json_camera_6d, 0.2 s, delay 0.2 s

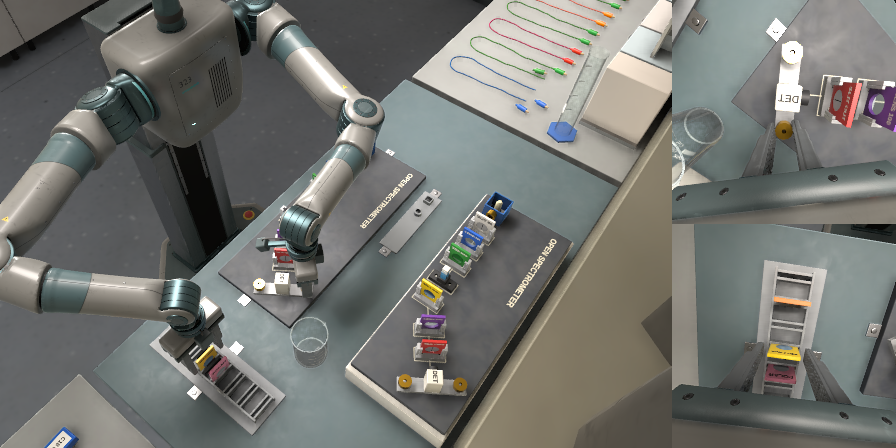R -290 292 1254, -1 57 82, 63 -64 45, 67. L -73 151 1371, 0 57 82, -19 -81 56, 27. Base. Camera 1243, 0 -57 -82
{"right": {"position": [-0.290, 0.292, 1.254], "rotation": [-0.780, -0.517, 0.353, 0.626, -0.636, 0.450], "gripper": 0.067}, "left": {"position": [-0.073, 0.151, 1.371], "rotation": [-0.983, 0.154, -0.104, -0.186, -0.809, 0.558], "gripper": 0.027}, "base": [0.000, 0.000, 0.000]}

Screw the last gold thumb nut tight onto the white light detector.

{"right": {"position": [-0.290, 0.292, 1.254], "rotation": [-0.780, -0.517, 0.353, 0.626, -0.637, 0.450], "gripper": 0.067}, "left": {"position": [-0.073, 0.152, 1.372], "rotation": [-0.728, -0.563, 0.391, 0.685, -0.599, 0.414], "gripper": 0.022}, "base": [0.000, 0.000, 0.000]}
